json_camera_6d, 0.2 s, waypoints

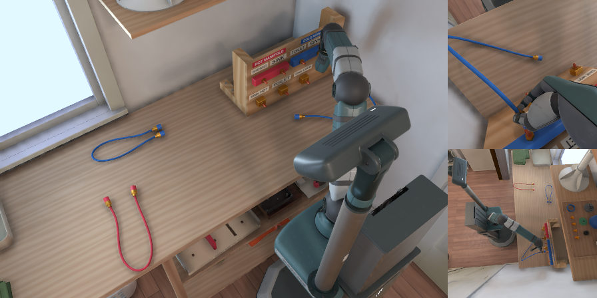R 421 -348 1591, 45 -23 86, -48 76 45, 0, tips 13 38 124, 16 59 125, 7 45 62. Base. Camera 1273, -5 -61 -79
{"arm": {"position": [0.421, -0.348, 1.591], "rotation": [0.757, 0.613, -0.227, -0.478, 0.755, 0.448], "gripper": 0.000, "thumb": [0.013, 0.038, 0.124], "index": [0.016, 0.059, 0.125], "middle": [0.007, 0.045, 0.062]}, "base": [0.000, 0.000, 0.000]}

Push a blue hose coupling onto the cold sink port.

{"arm": {"position": [0.417, -0.364, 1.602], "rotation": [0.713, 0.658, -0.241, -0.513, 0.724, 0.461], "gripper": 0.000, "thumb": [0.019, 0.067, 0.109], "index": [0.022, 0.029, 0.110], "middle": [0.007, 0.045, 0.062]}, "base": [0.000, 0.000, 0.000]}
